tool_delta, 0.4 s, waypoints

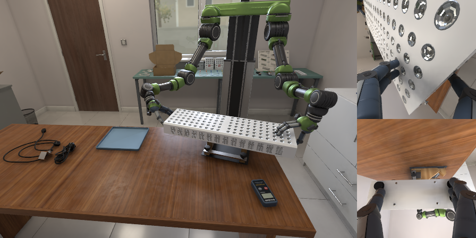R -75 521 1034, 72 63 -28, 33 4 94, 126, tips 0 -75 145, 12 74 146, -12 74 147. L 490 516 788, -76 65 2, 65 76 -2, 94, tips 0 69 143, 12 -43 147, -12 -43 148. Base. Camera 704, -1 45 89, 100 3 0

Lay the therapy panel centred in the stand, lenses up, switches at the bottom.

R486499498501498497500t500498498i500501500m500498501 L502485500496500500485t500461502i500507500m500506500 B493512496
